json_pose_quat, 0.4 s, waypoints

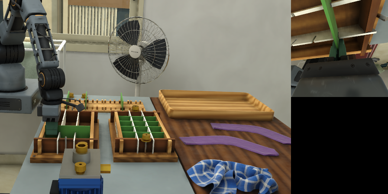R 310 -361 73, 0 0 -100, 6 -100 0, 3. Base. Camera 534 -1605 563, 8 96 -27, 100 -6 7
{"arm": {"position": [0.310, -0.361, 0.073], "rotation": [0.001, 0.999, 0.032, 0.001], "gripper": 0.003}, "base": [0.000, 0.000, 0.000]}

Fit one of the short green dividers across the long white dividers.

{"arm": {"position": [0.310, -0.361, 0.063], "gripper": 0.000}}
